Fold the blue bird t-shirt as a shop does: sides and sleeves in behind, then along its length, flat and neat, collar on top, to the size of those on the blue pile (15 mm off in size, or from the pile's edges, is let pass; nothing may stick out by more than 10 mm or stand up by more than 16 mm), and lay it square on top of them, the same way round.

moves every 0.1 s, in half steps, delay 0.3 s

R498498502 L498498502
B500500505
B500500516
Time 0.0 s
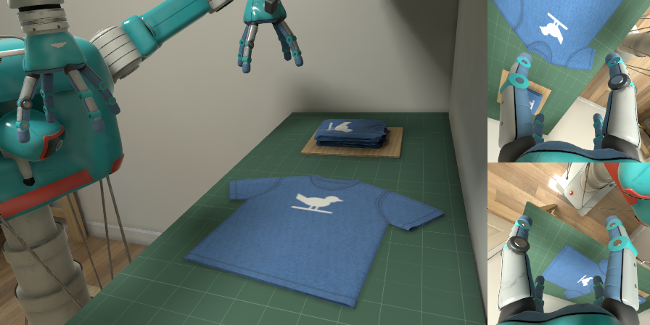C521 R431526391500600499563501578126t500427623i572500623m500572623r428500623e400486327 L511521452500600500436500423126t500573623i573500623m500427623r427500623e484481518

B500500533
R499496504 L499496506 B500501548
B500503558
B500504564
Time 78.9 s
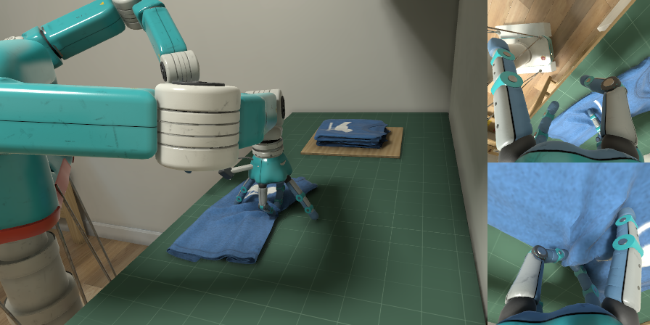C521 R505590422500600500549500587003t500491619i585500617m500507618r415500617e485523354 L464573453500600500550500587050t500532623i595500610m500468623r404500609e434484509

R500506500t500523482i496500502m500468470r502500501
R500504500r503500501
Rt500523481i495500503m500468469r503500501
hold
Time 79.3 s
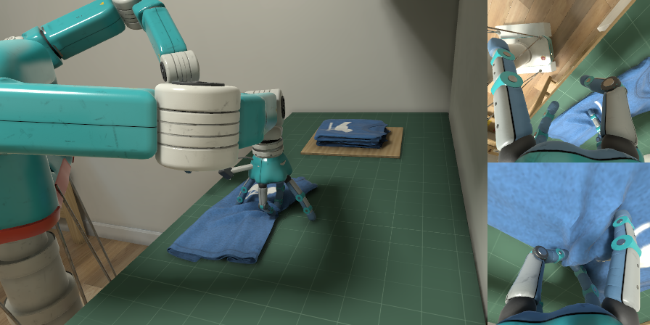C521 R505590422500600500549500587002t500492619i581500619m500508618r420500620e485523354 L464573453500600500550500587050t500532623i595500610m500468623r404500609e434484509

Ri496500502r503500501
Ri497500501
hold
Ri496500502
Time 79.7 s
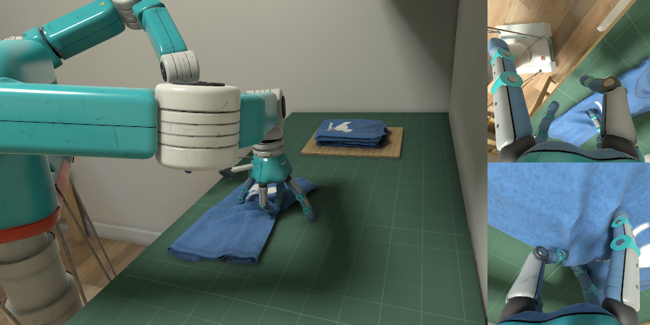C521 R505590422500600500549500587002t500492619i580500620m500508619r423500621e485523354 L464574453500600500550500587050t500532623i595500610m500468623r404500609e434484509

Ri495500502
R498506498
hold
hold
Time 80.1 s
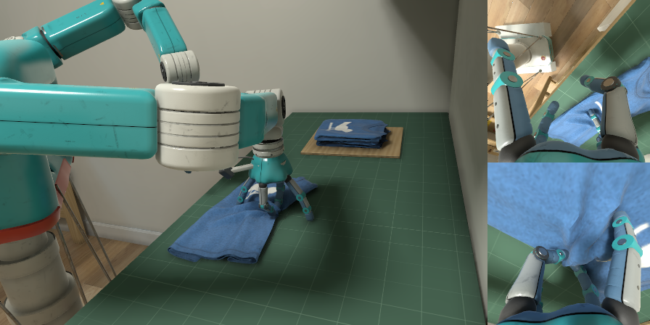C521 R505590422500600500549500587002t500492619i580500620m500508619r424500621e485523354 L464573453500600500550500587050t500532623i595500610m500468623r404500609e434484509

R500498498502500502500
R500496498503500505500
R500494498503502505500
R498490498505502507500
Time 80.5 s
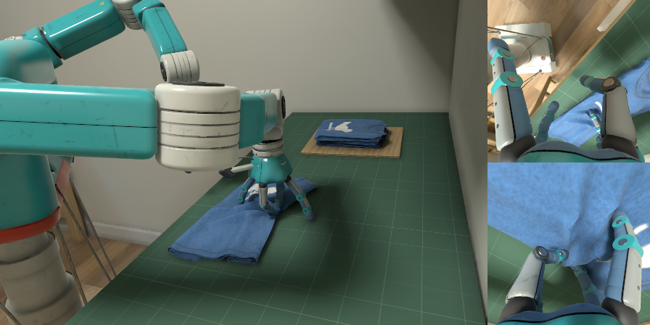C521 R505590422499600501549500587002t500492619i579500620m500508619r424500621e485523354 L464574453500600500550500587050t500532623i595500610m500468623r404500609e434484509

R500490498505500507500
R501488496505498507500
R503488497503492505500
R505490497503486503500
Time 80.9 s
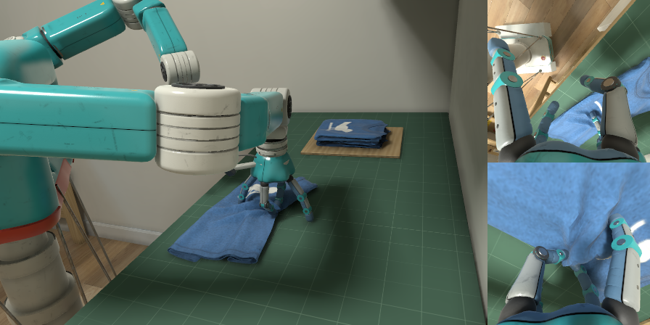C521 R505589422494600504550500587002t500492619i576500621m500508619r424500621e484524352 L464574453500600500550500587050t500532623i595500610m500468623r404500609e434484509

R502492498505482503500
R503494495503482503500
R505492495503482503500
R505492497503482503500
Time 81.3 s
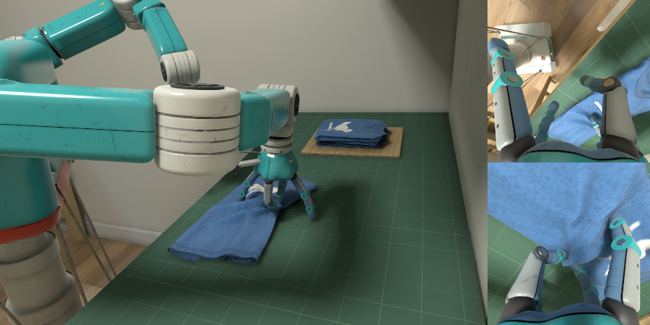C521 R506588421490599506545499589002t500492619i576500621m500508619r424500621e484524352 L464574453500600500550500587050t500532623i595500610m500468623r404500609e434484509

R503494497504480501500
R503496497504478499500
R505496495503478497500
R505498497503478497500
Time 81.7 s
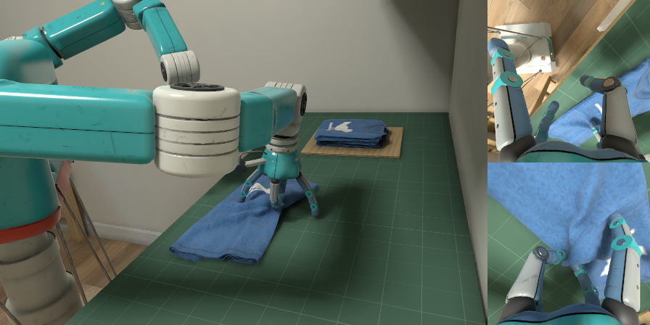C521 R507586420487599507530497595002t500492619i576500621m500508619r424500621e484524351 L464574453500600500550500587050t500532623i595500610m500468623r404500609e434484509

R503498497502478498500
R503498497502478498500
R503498497502478498500
R503498497502478498500
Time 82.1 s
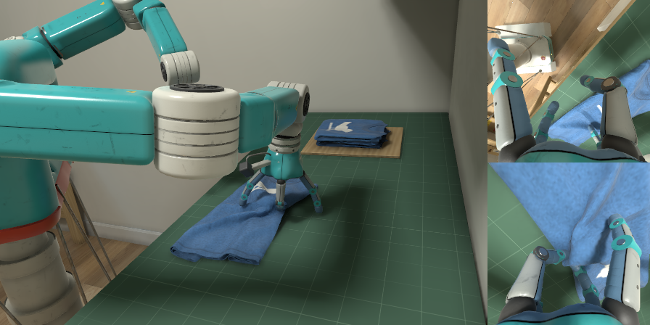C521 R509586420487599508514494599002t500492619i575500621m500508619r424500621e484524351 L464574453500600500550500587050t500532623i595500610m500468623r404500609e434484509

R502496498502486498500
hold
hold
R498498500
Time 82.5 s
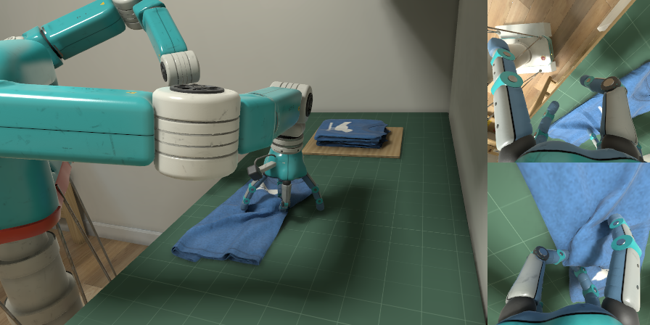C521 R509586419487599507499493600002t500493619i575500621m500508619r424500621e484524351 L464574453500600500550500587050t500532623i595500610m500468623r404500609e434484509

hold
hold
hold
L504502491
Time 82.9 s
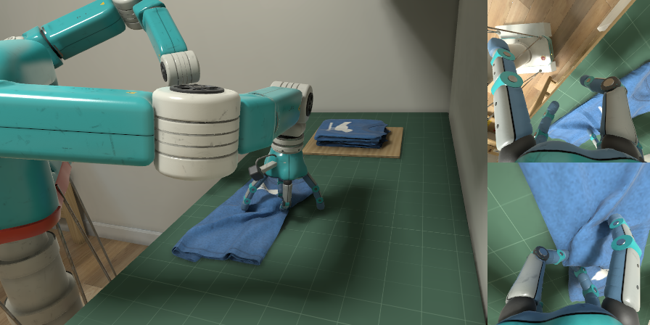C521 R510586419487599508497492600002t500493619i575500621m500508619r424500621e484524351 L464574453500600500550500587050t500532623i595500610m500468623r404500609e434484509

L511508480
L516512475
L516512477
L514512476500498498500
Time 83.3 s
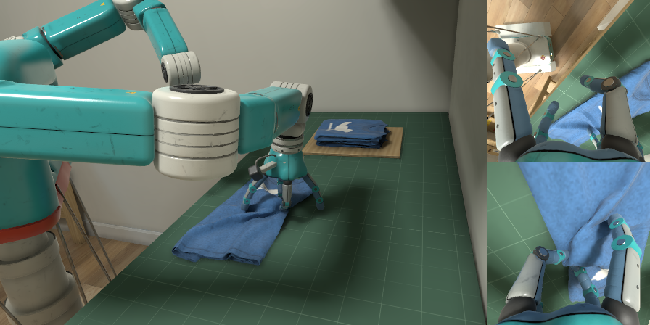C521 R510586419487599508497492600002t500493619i575500621m500508619r424500621e484524351 L465574451500600500550500587050t500532623i595500610m500468623r404500609e434484508

L514510476
L516510477
L516510477
L514510476
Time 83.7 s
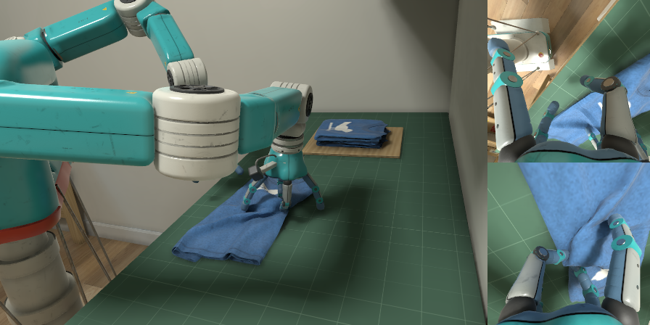C521 R510586419487599508497492600002t500493619i575500621m500508619r424500621e484524351 L469578446500600500549500587050t500532623i595500610m500468623r404500609e437488502

L513510478
L515508481
L514506483
L514506485
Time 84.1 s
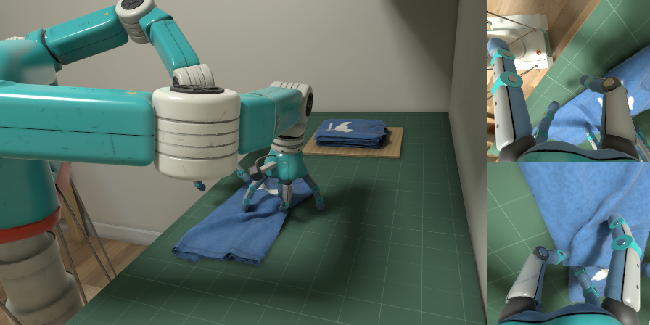C521 R510586419487599508497492600002t500493619i575500621m500508619r424500621e484524351 L472580441500600500549500587050t500532623i595500610m500468623r404500609e439492497

L514506485
L514504485
L514504485
L514504485
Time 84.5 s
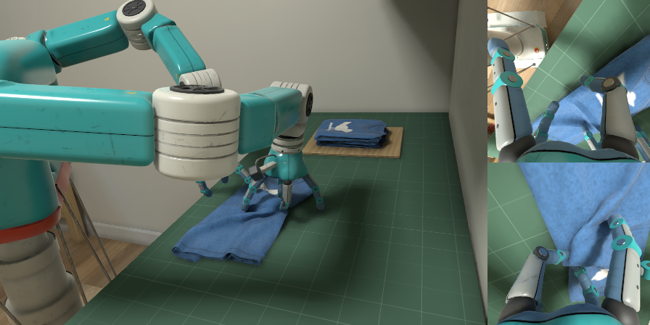C521 R510586419487599508497492600002t500493619i575500621m500508619r424500621e484524351 L476582437500600500549500587050t500532623i595500610m500468623r404500609e440496492

L514506485
L510508490
L505508497
L502510498
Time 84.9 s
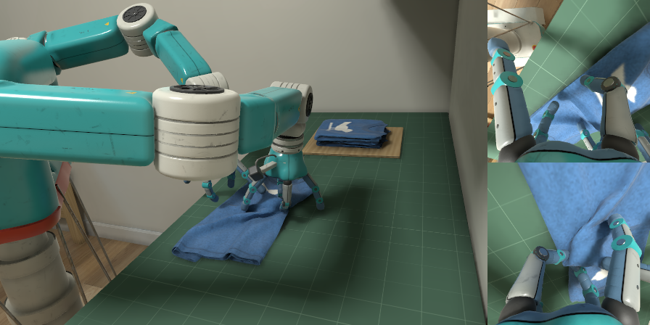C521 R510586419487599508497492600002t500493619i575500621m500508619r424500621e484524351 L479584434500600500549500587050t500532623i595500610m500468623r404500609e440499488

L500510498
L500510498
L502508500502500500500
L500504500
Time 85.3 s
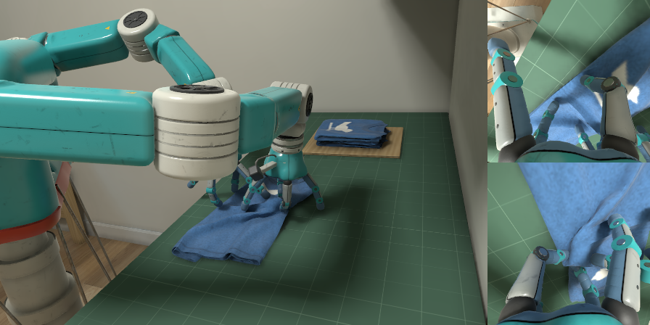C521 R510586419487599508497492600002t500493619i575500621m500508619r424500621e484524351 L480587433500600500549500587050t500532623i595500610m500468623r404500609e441502486

hold
hold
L498498500
L498502500
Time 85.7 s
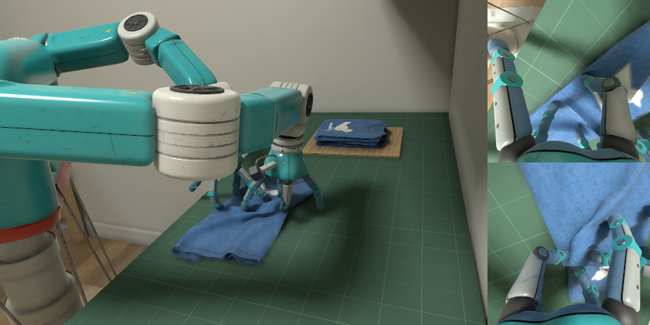C521 R510586419487599508497492600002t500493619i575500621m500508619r424500621e484524351 L481589433500600501549500587050t500532623i595500610m500468623r404500609e441504485

L498504500
L498504500
L498504500
L498504500
L500504500
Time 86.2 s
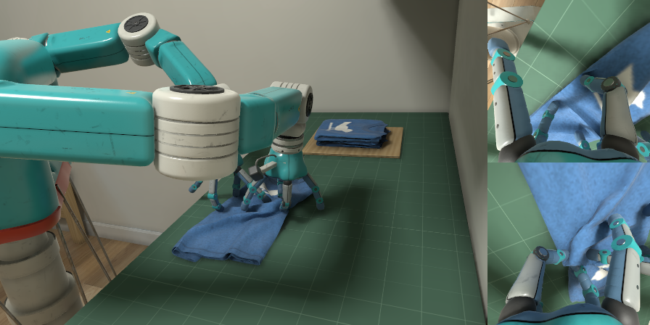C521 R510586419487599508497492600002t500493619i575500621m500508619r424500621e484524351 L481590433500600500549500587050t500532623i595500610m500468623r404500609e441504485

L500504500
hold
hold
Lm500499501
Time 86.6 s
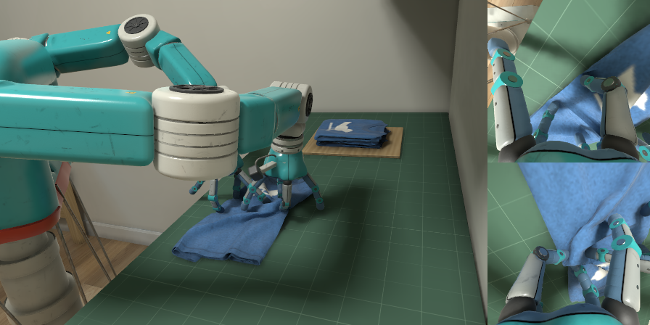C521 R510586419487599508497492600002t500493619i575500621m500508619r424500621e484524351 L481591433500600500549500587049t500531623i595500610m500469623r404500609e441505484

L498504502
Lm500498501
hold
Lt500501500
Lr500500499
Lr500500499
hold
Lm500497502r498500497
